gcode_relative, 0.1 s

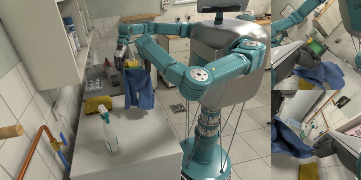R 563 -74 1162, 11 3 -99, 53 84 9, 0, tips 15 40 124, 21 51 126, 6 49 124. L 415 -4 1161, -2 -8 -100, 16 98 -8, 0, tips 13 -38 124, 21 -48 125, 4 -50 125. Base. Camera 578 795 1555, -8 -84 -53, -98 16 -10

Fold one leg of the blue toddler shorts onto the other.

T1 G91 G1 X-6.8 Y-12.9 Z-0.5 A0.2 B0.6 C-0.4 S0.0
T2 G91 G1 X-7.6 Y-13.6 Z0.0
